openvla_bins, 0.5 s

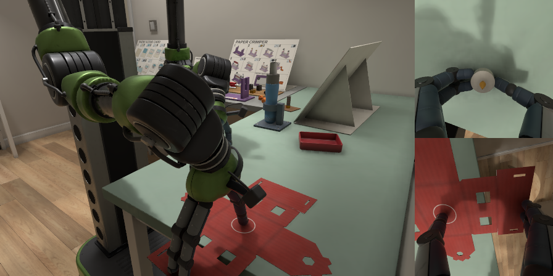R 11 160 421, 1 94 34, -69 25 -68, 126, tips 0 -76 145, 12 74 147, -12 74 147. L 44 46 744, 19 92 33, -25 37 -89, 29, tips 0 23 128, 12 -23 130, -12 -23 130. Base. Camera 322, -3 -93 -37

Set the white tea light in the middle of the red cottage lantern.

125 100 197 128 128 128 255 128 128 128 128 128 128 128 128 128 127 118 124 128 128 128 29 128 129 129 128 128 128 128 128 128 128 128 128
